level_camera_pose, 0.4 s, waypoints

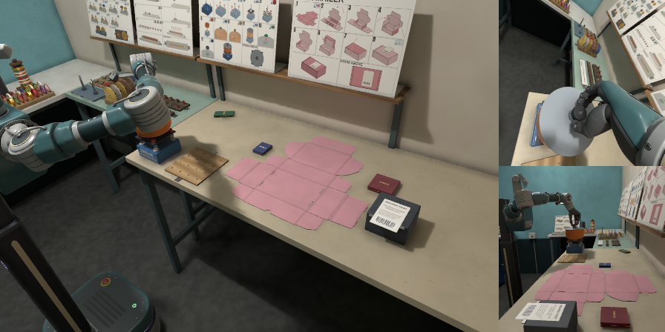R -458 604 1252, 0 100 0, -43 0 90, 35, tips 15 22 125, 24 72 125, 6 72 125, -10 40 66, -21 39 59. Base. Camera 834, -6 60 80, 100 9 0
R386651563500600500457500590035t500500500i500500500m500500500r500500500l500500500 B500500500

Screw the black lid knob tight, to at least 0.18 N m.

R386651563500600500403500523035t500501500m500499500
